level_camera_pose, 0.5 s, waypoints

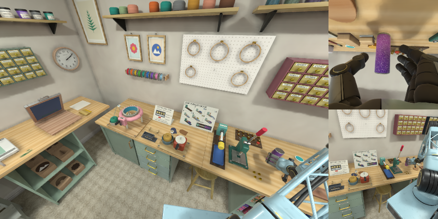R 923 859 470, 42 61 67, -85 0 53, 81, tips 0 -54 176, 30 51 178, 0 51 178, -30 51 178. Base. Camera 967, 0 59 81, 100 0 0
R731715367542561567415500553081t500500500i500500500m500500500r500500500 B500500500

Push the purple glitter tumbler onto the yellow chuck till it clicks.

R734716374543560568416499554070t500503500i500497500m500497500r500497500
